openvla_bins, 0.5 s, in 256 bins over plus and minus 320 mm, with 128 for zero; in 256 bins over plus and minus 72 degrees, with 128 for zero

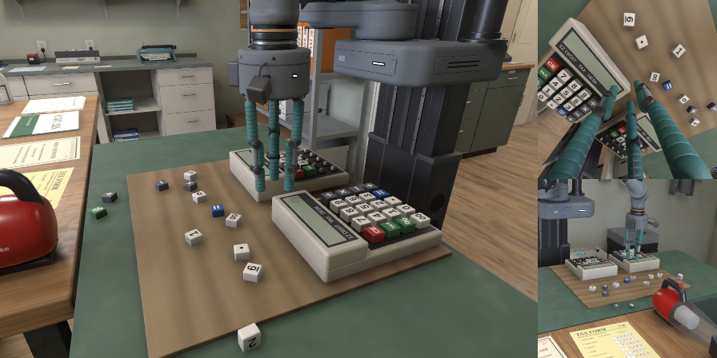R 9 0 535, 1 90 43, -87 22 -45, 37. Camera 328, 0 -90 -43

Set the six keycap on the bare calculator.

118 159 97 128 150 138 74
